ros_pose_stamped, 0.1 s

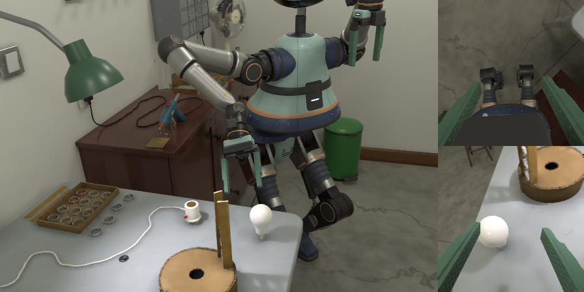R 438 -475 143, 72 -33 -61, -58 -77 -27, 80. L 408 -51 410, 0 0 -100, 0 -100 0, 80. Camera 1234 -905 719, -81 37 -45, 44 89 -6
right_pose: {position: {x: 0.4381, y: -0.4748, z: 0.1425}, orientation: {x: 0.832, y: -0.341, z: 0.439, w: 0.018}}
right_gripper: {position: 0.0800}
left_pose: {position: {x: 0.4077, y: -0.0513, z: 0.4100}, orientation: {x: 1.000, y: 0.001, z: 0.000, w: 0.001}}
left_gripper: {position: 0.0800}

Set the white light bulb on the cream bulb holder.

right_pose: {position: {x: 0.4383, y: -0.4745, z: 0.1274}, orientation: {x: 0.845, y: -0.218, z: 0.488, w: -0.005}}
left_pose: {position: {x: 0.4077, y: -0.0512, z: 0.4101}, orientation: {x: 1.000, y: 0.001, z: 0.000, w: 0.000}}
